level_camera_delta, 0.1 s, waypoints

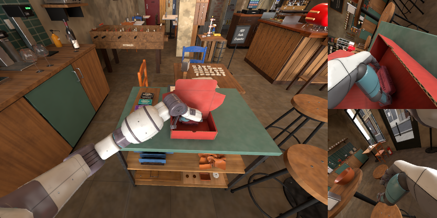R 652 213 79, 76 50 42, 39 17 -91, 30, tips 21 33 153, 30 83 155, 6 83 154. L 165 574 522, 2 87 50, -100 0 4, 65, tips 22 0 153, 21 -115 154, 9 -56 78. Head 15 42. Camera 1405, 0 68 74, 100 0 0

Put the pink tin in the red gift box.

R500500500500500500499t501500500i500500500m500500500 L501504500500500500485t500496501i500504501m500500500
